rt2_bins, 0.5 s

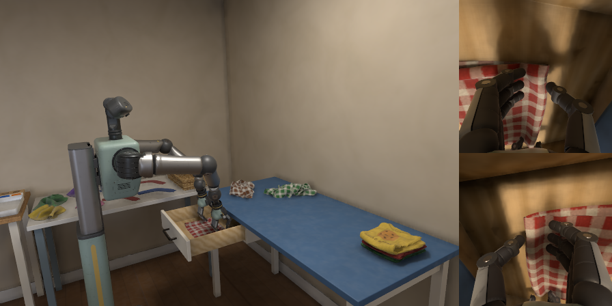R 589 -46 747, 19 2 -98, -98 1 -19, 38, tips 0 -27 145, 23 31 148, 0 28 147, -23 25 146. L 589 171 748, 19 -2 -98, 98 0 19, 36, tips 0 27 145, 23 -25 147, 0 -27 147, -23 -27 147. Base. Camera -122 -1557 1559, 45 87 -21, 88 -47 -5

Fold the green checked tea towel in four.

0 111 116 185 127 136 128 183 128 128 128 128 123 127 128 126 127 128 128 128 112 140 185 127 133 128 185 128 128 128 128 128 128 128 128 127 128 129 128 128 128 128
